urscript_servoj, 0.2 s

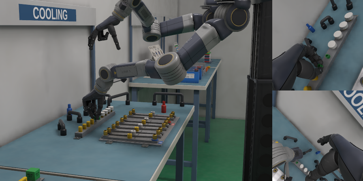R joints 4 82 -60 78 40 -99 56, 577 17 348, 0 0 -100, 100 0 0, 96, tips 15 -12 123, 23 106 124, 6 106 125, -10 40 66, -21 39 60. L joints 17 54 -74 54 60 -44 -13, 619 30 46, 1 0 -100, -72 69 -1, 4, tips 15 -37 124, 24 -56 126, 6 -56 126, -10 -40 63, -21 -39 57. Torso joints 671. Base. Camera 379 1584 440, 4 -98 -18, -100 -4 0
servoj([0.0753, 1.4229, -1.0467, 1.3534, 0.6896, -1.7223, 0.9804]) # right
rq_move(0) # right
set_thumb([0.015, -0.012, 0.123]) # right
set_index([0.023, 0.106, 0.124]) # right
set_middle([0.006, 0.106, 0.125]) # right
set_ring([-0.010, 0.040, 0.066]) # right
set_little([-0.021, 0.039, 0.060]) # right
servoj([0.3007, 0.9480, -1.2844, 0.9338, 1.0464, -0.7647, -0.2328]) # left
rq_move(244) # left
set_thumb([0.015, -0.037, 0.124]) # left
set_index([0.024, -0.056, 0.126]) # left
set_middle([0.006, -0.056, 0.126]) # left
set_ring([-0.010, -0.040, 0.063]) # left
set_little([-0.021, -0.039, 0.057]) # left
set_torso([0.671])
set_base([0.000, 0.000, 0.0000])

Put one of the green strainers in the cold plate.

set_ring([-0.010, 0.041, 0.066]) # right
servoj([0.3570, 0.9662, -1.3229, 1.0285, 1.0118, -0.8008, -0.1378]) # left
rq_move(254) # left
set_thumb([0.015, -0.042, 0.123]) # left
set_index([0.024, -0.053, 0.125]) # left
set_middle([0.006, -0.053, 0.124]) # left
set_ring([-0.010, -0.040, 0.061]) # left
set_little([-0.021, -0.040, 0.055]) # left
set_base([0.000, 0.000, -0.0002])
